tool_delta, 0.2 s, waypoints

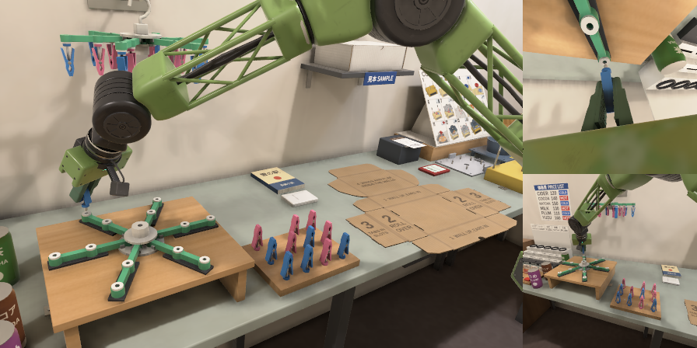R -332 359 662, -49 83 25, -45 0 -89, 12. Base. Camera 497, 3 40 92, 100 -7 0

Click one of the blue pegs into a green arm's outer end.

R505500510500500500488 B500500500
